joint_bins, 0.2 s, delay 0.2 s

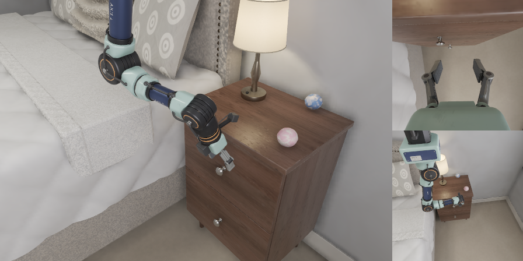R joints 79 -22 109 23 -83 -81, 133 -198 701, 40 0 -92, 0 -100 0, 68. Torso joints 267. Base. Camera -398 -702 1309, 53 63 -56, 76 -65 0

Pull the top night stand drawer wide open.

107 130 98 139 163 129 149 128 128 128 128
